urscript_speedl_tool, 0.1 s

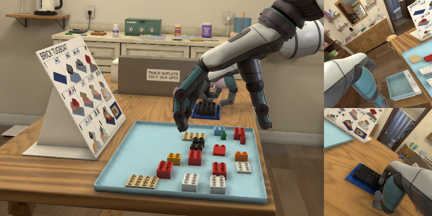R 206 415 1858, -3 100 0, -99 -3 15, 11, tips 24 35 133, 27 79 131, 9 54 93. L 114 223 894, 0 100 0, 100 0 7, 119, tips 22 14 152, 30 -130 154, 6 -130 154. Base. Camera 438, 1 23 97, 100 -4 0

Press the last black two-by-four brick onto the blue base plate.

speedl(in_tool([0.001, -0.003, -0.015, 0.00, 0.00, 0.00]), a=5) # right
rq_move(227) # right
set_thumb([0.000, 0.000, 0.000]) # right
set_index([0.000, 0.000, 0.000]) # right
set_middle([0.000, 0.000, 0.000]) # right
speedl(in_tool([0.000, 0.000, 0.000, 0.00, 0.00, 0.00]), a=5) # left
rq_move(0) # left
set_thumb([0.000, 0.000, 0.000]) # left
set_index([0.000, 0.000, 0.000]) # left
set_middle([0.000, 0.000, 0.000]) # left
set_base([0.000, 0.000, 0.00])
